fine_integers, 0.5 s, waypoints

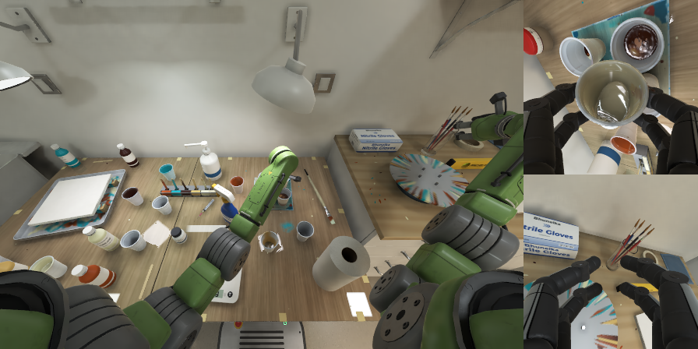R 625 -703 422, 79 -36 -50, -10 -88 47, 22, tips 18 -19 146, 18 19 146, -18 19 146, -18 -19 146. L 618 -61 142, 42 4 -91, -87 31 -39, 49, tips 18 33 146, 18 -32 146, -18 -30 146, -18 30 146. Base. Head 0 48. Camera 113 -4 753, 67 0 -74, 0 -100 0
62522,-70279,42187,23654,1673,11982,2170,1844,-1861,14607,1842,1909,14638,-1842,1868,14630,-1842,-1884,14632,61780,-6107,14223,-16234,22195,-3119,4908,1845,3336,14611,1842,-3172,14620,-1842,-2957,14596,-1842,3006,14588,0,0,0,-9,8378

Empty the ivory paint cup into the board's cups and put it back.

62531,-70260,42188,23638,1678,11994,2148,1844,-1843,14597,1842,1864,14609,-1842,1907,14635,-1842,-1893,14628,61349,-6932,13550,-13988,20383,-1191,3467,1845,2984,14526,1842,-2526,14464,-1842,-2576,14508,-1842,2592,14500,3,-4,0,-8,8378
